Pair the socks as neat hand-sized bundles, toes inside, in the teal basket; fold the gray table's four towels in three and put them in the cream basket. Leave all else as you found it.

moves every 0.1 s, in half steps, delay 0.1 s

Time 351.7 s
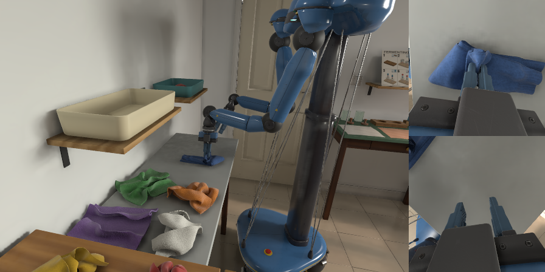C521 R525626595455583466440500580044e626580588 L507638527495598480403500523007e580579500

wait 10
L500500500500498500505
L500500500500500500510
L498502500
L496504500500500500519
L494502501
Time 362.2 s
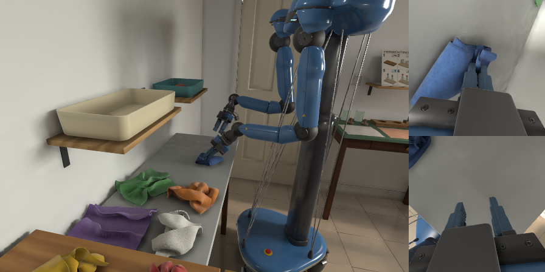C521 R525626595455583466440500580044e626580588 L506639529430571505430430516007e611581481

L508500497
L508500497500500500500
L510500499
L512500499
L514500496
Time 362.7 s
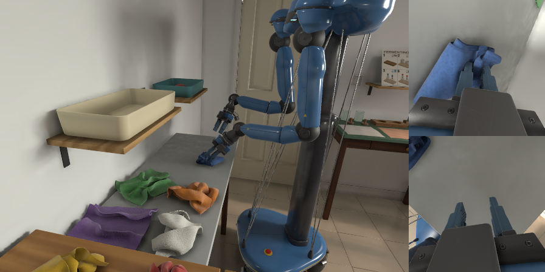C521 R525626595455583466440500580044e626580588 L508639529430571505430430516018e612581479

L516502496
L518502496
L518500496500500500503
L514500496
L512500499500500498510
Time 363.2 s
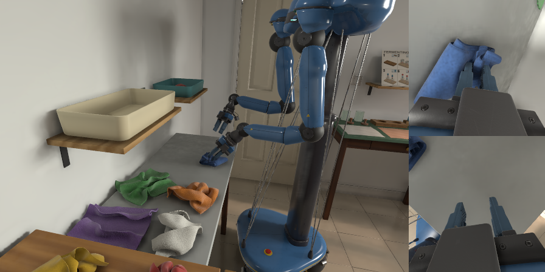C521 R525626595455583466440500580044e626580588 L512639528430571505430430516018e615580476

L510496499500500496500
L508488497499500492517
L508478497496500484500
L508474499496500480508
L506474499495500478500
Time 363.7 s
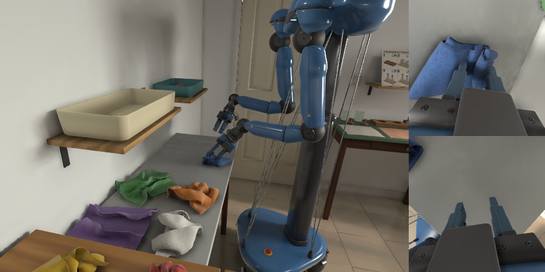C521 R525626595455583466440500580044e626580588 L515635527438578504423438517044e615580477

L504476500493500477510
L502482502493502477500
L498488500491504479510
L492492501491504477500
L486492504489506473510
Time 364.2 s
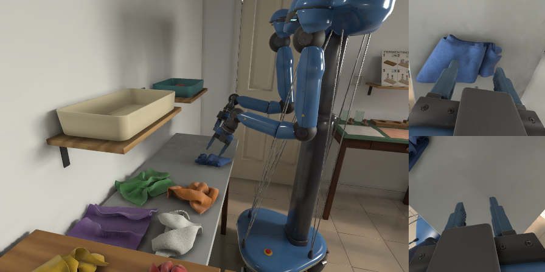C521 R525626595455583466440500580044e626580588 L515630527459591498411460524071e607582484

L484492502489506473500
L482492502489506475510
L484492504491504477500
L486494504491504479510
L488496501494504485500
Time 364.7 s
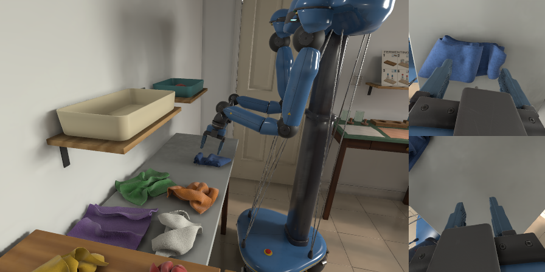C521 R524626595455583466440500580044e626580588 L511629528478597492407482531094e592582493

L492496501497502490500
hold
hold
hold
L508500497498506500493
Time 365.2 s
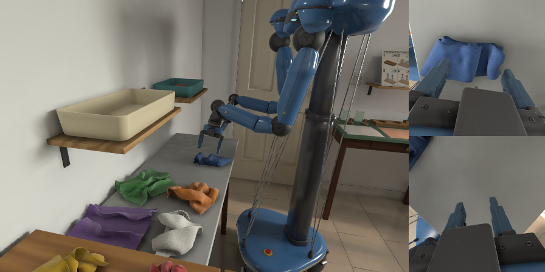C521 R525626595455583466440500580044e626580588 L510628528482598490407486533094e589581494

L517502494496512500486
L529506492496514500500
L537508489496516500479
L543508487496518500500
L545510487496520498489
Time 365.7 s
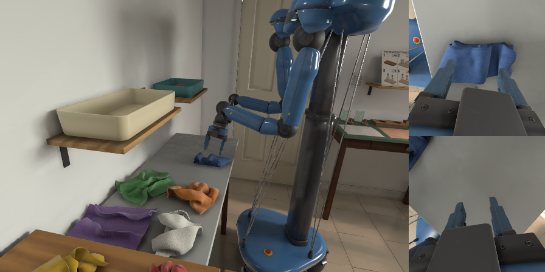C521 R525626595455583466440500580044e626580588 L519630525480597489413488547067e597582490

L541512487496520498500
L535514488494518501495
L529518490494518501500
L523524493496520500495
L517526494496518500500
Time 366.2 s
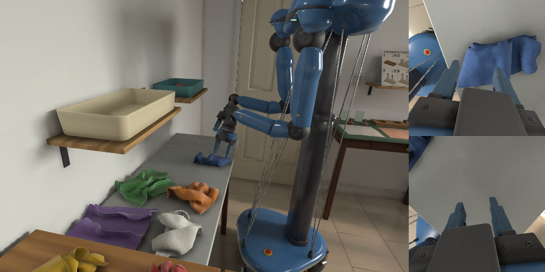C521 R525626595455583466440500580044e626580588 L527635523478597489422490562056e606582484

L513528494496514500500
L508524497498508500500
L504520500
L500518500
L500518500
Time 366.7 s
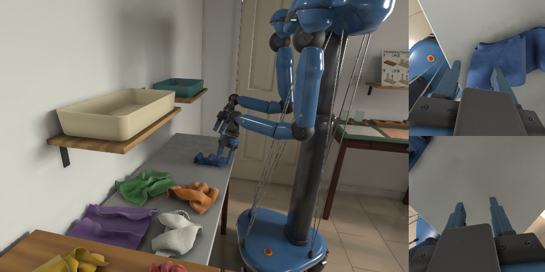C521 R525626595455583466440500580044e626580588 L529642522477597488427491567056e608582483

L500514500
L500512500500502500500
L500510500
L500508500
hold
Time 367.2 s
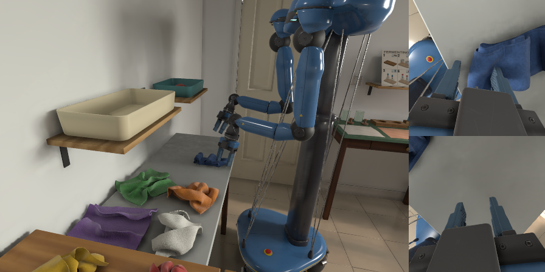C521 R525626595455583466440500580044e626580588 L529644522477597489427490568056e608582483

hold
L500504500500500498489
hold
hold
hold
hold
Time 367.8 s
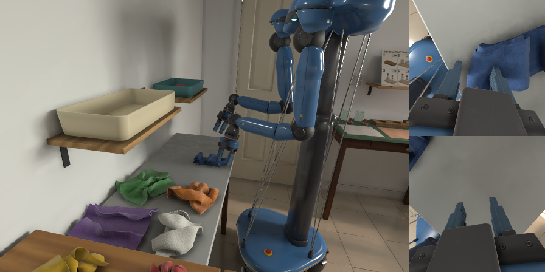C521 R525626595455583466440500580044e626580588 L529644522476597489427490568045e608582483

hold
L502506498498500498491
L502506500
L500506500498500498490
hold
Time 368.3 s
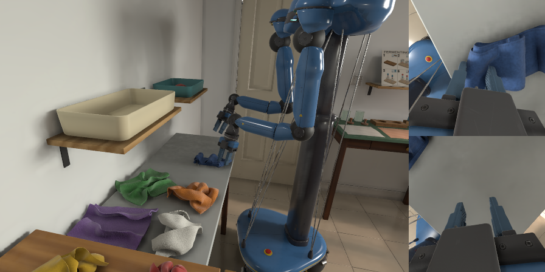C521 R525626595455583466440500580044e626580588 L528644523476597489427490568027e607582483

L500508498498500498490
L500508500500500498500
L500508500500500500491
L500508500502500502491
L500508498502500502495
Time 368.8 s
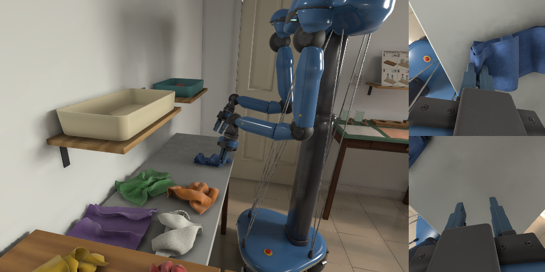C521 R525626595455583466440500580044e626580588 L527643524475596491428487568007e607582483

L500508498502500502495
L500508500
L500508500500500500500
hold
L500508498
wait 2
L498504498
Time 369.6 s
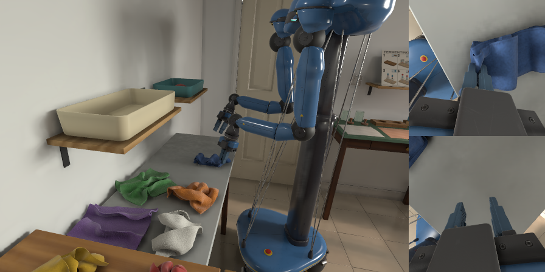C521 R525626595455583466440500580044e626580588 L527643524473596492428486568007e608582483

L498500498498498498500
L498492500
L498482500498498498500
L496476500498498496500
L494474503498496496500
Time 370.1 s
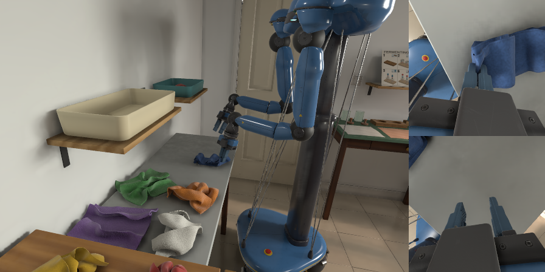C521 R524626595455583466440500580044e626580588 L527639524476596490426488566007e607582484

L494474503498496496500
L494472503498496496500
L490472501497492494500
L486472502497486494500
L480470504497482494500
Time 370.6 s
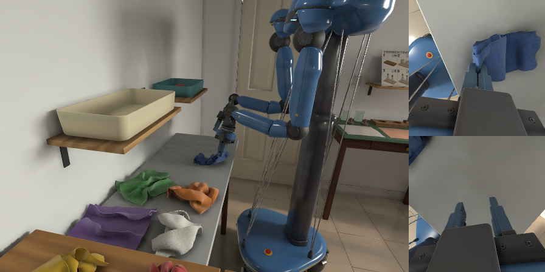C521 R525626595455583466440500580044e626580588 L524632524480597487421492561007e602582487

L477472507497480492500
L475476507497478490500
L474482505499476492500
L472490505502476496500
L468498506502474500500
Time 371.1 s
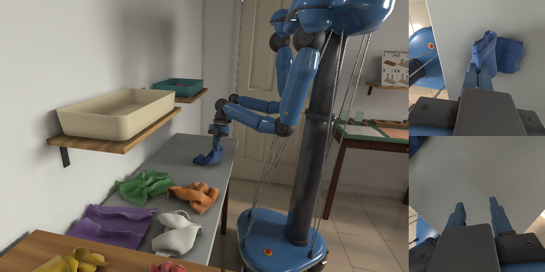C521 R524626595455583466440500580044e626580588 L516627526490598482409498541007e590581494

L466500506502472504500
L465500508505472505500
L465502508504472503500
L465502508504474503500
L469500508504478503500
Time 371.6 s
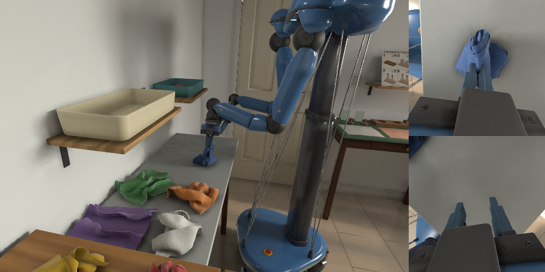C521 R525626595455583466440500580044e626580588 L507627528492598484401494516007e581580499

L474502505504480503500
L478506505502482504500
L478510505500486502500
L478514505502486502500
L480518504502486502500
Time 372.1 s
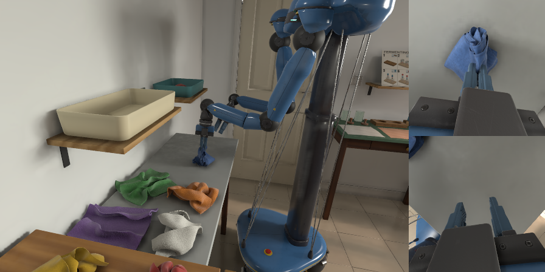C521 R525626595455583466440500580044e626580588 L500630530492599485400492501007e576578501

L480518504500488502500
L484518504500490500500
L486518504502490500500
L488516503502492502500
L492512503
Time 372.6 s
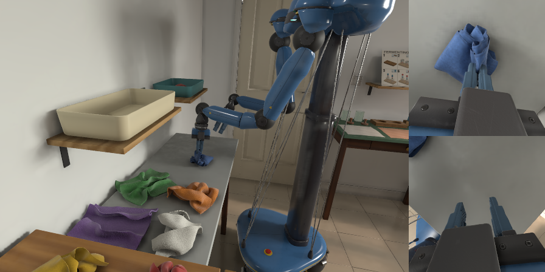C521 R524626595455583466440500580044e626580588 L496635531493599485401492492007e572576503

L496506500500496500500
L498502500
hold
hold
L496500502501508508500
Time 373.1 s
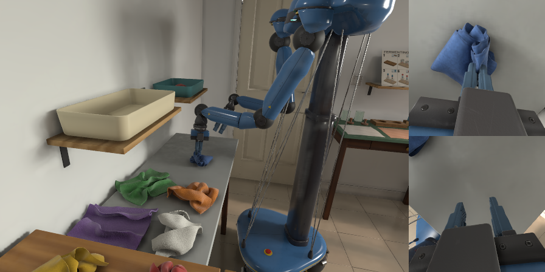C521 R525626595455583466440500580044e626580588 L496636531493599485401492491007e571576503

L493502505502514514500
L489504505502516514500
L487504508502514514500
L489502507501510512500
L492502503499506506505
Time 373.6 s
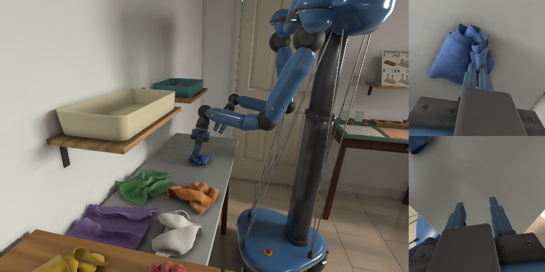C521 R525626595455583466440500580044e626580588 L493637532479597487402479504007e575577502

L494502501
L496502500500500500513
L496502500
L496500500500500500505
L494498501
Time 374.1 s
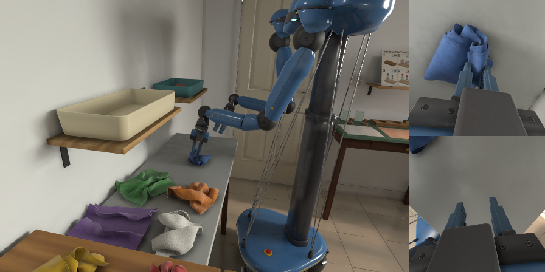C521 R525626595455583466440500580044e626580588 L491637533479597487402479505025e574577502

L492500503500500502500
L490500503503500506500
L486498504503500508503
L486498502503500510500
L490498501501500512506
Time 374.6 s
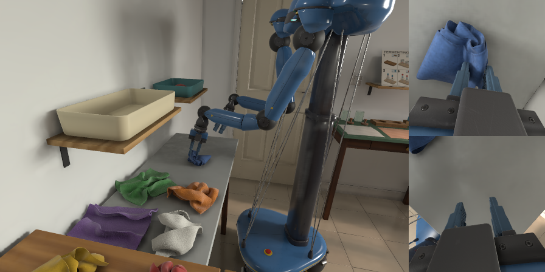C521 R524626595455583466440500580044e626580588 L488637533473596489404473504033e574577502

L496494500501502510500
L500488500501504508505
L506482499499506508500
L508478499499506508505
L508476499499506508500
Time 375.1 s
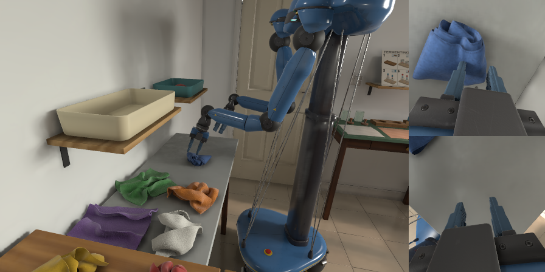C521 R525626595455583466440500580044e626580588 L489633533464593490407465508044e579579500

L508478497499506506513
L514482496500506498500
L520484496499508492512
L522484495497510488500
L525486493496508486513
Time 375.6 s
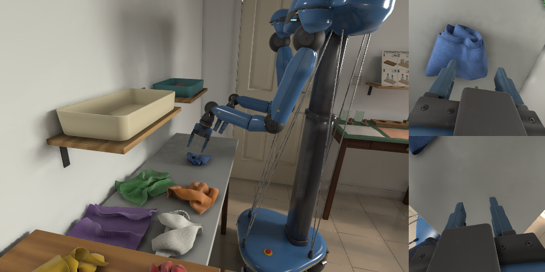C521 R525626595455583466440500580044e626580588 L494628532468594491406470516076e582580498

L525488493498508486500
L523488493498508486513
L517492494497506490500
L512494497497504494500
hold
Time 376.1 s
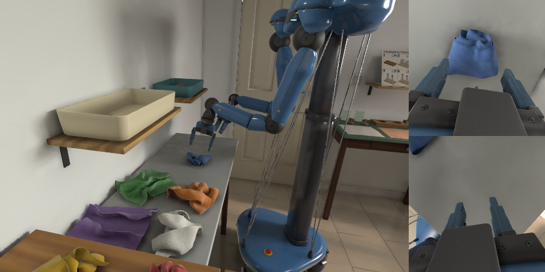C521 R525626595455583466440500580044e626580588 L498625531476597491405478522094e582580498

hold
hold
L500506496501498494500
L497512492501496488500
L493518489500494486500
L492524487500494486500
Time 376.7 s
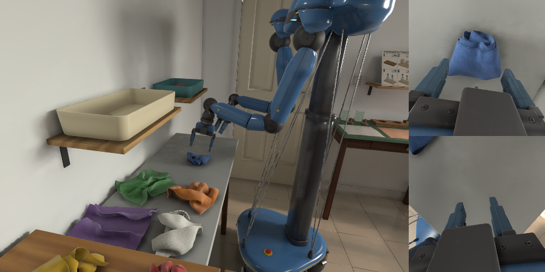C521 R525626595455583466440500580044e626580588 L498627530482598491403484520094e579579499

L492526487500494486500
L493526489501494488500
L497524492501496492500
L500522496
L500520500500500496500
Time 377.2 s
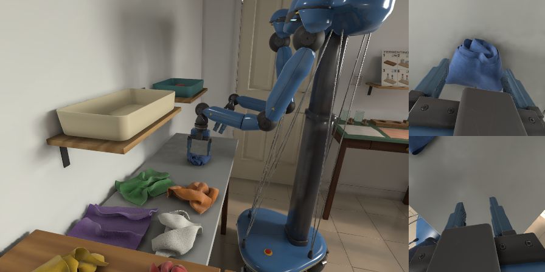C521 R524626595455583466440500580044e626580588 L496635527493599491401495515094e574577500

L500520500
L500520500500500496500
L500522500
L500520500500500498500
L502518500500500498500
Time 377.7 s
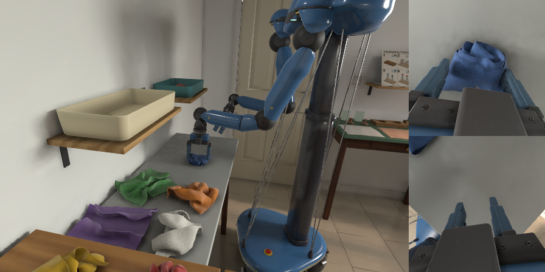C521 R524626595455583466440500580044e626580588 L496641527497599490401498515094e571576501

L502516500
L500514500500500498500
L500510500
L502510500
hold
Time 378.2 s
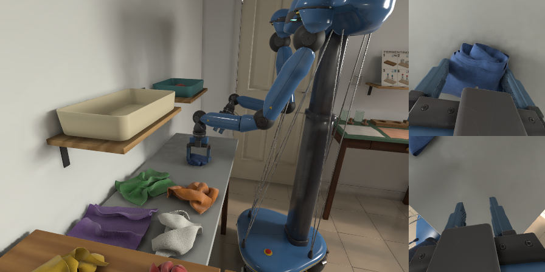C521 R525626595455583466440500580044e626580588 L496644527497600490401499515094e571576501

hold
hold
hold
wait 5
L502508500498502496490
L504508500498502496490
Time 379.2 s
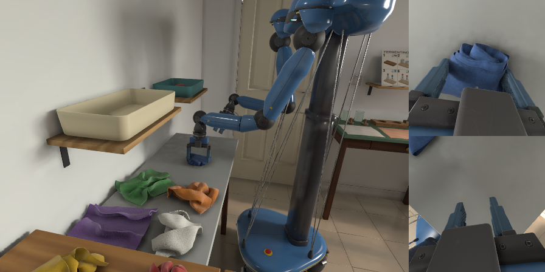C521 R525626595455583466440500580044e626580588 L496644527497599490401499515094e571576501

L504506500500500498490
hold
L504508498500500496490
hold
hold
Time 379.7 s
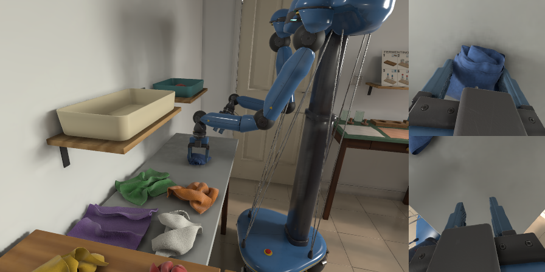C521 R525626595455583466440500580044e626580588 L496644527497600491401498515081e571576501

hold
L506508497498500496490
L506508497498500496490
L508508497500500496490
L510508497500500496490
L510508497498500498490
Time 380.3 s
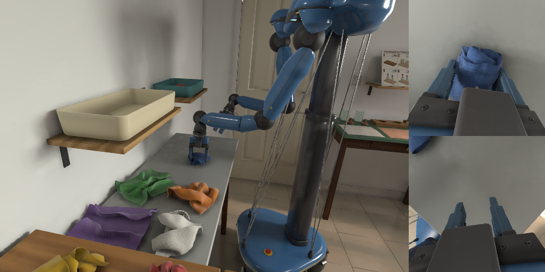C521 R525626595455583466440500580044e626580588 L497643527497600491401498515062e571576501

L508508497498500498490
L508508497500502496490
L508508497500502496490
L508510497498500496490
L506510497498500496490
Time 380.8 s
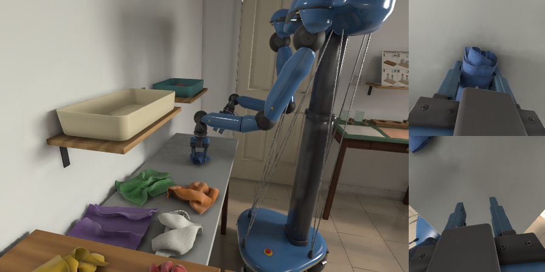C521 R525626595455583466440500580044e626580588 L497644527497599490401498515043e572577500

L506508497500500496490
L506508497500500498490
L506510497498500498490
hold
hold
